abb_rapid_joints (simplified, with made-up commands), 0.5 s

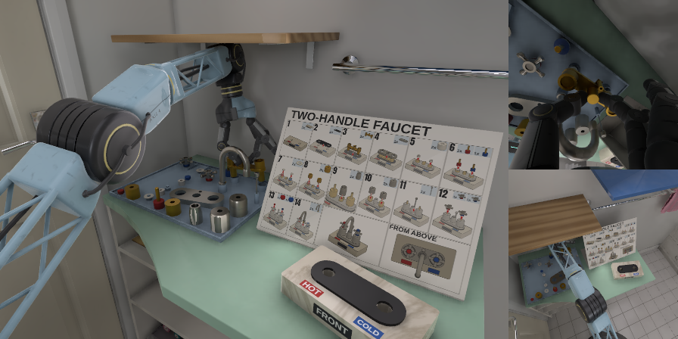R joints -10 50 10 35 -19 98 67, 903 147 918, 1 -20 -98, 62 -77 16, 15, tips 0 -21 175, 30 95 176, 0 17 177, -30 104 173. Torso joints 172. Camera 249 -393 1250, 72 56 -40, 61 -79 -1
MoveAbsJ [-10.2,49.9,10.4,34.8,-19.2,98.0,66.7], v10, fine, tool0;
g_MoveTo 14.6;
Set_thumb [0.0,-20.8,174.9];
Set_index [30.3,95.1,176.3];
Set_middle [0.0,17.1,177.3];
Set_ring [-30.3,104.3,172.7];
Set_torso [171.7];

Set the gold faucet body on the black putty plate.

MoveAbsJ [-14.5,49.5,7.0,35.2,-24.6,98.2,68.0], v40, fine, tool0;
g_MoveTo 0.4;
Set_thumb [0.0,7.3,161.3];
Set_index [30.3,94.8,176.5];
Set_middle [0.0,-24.9,153.3];
Set_ring [-30.3,107.6,170.5];
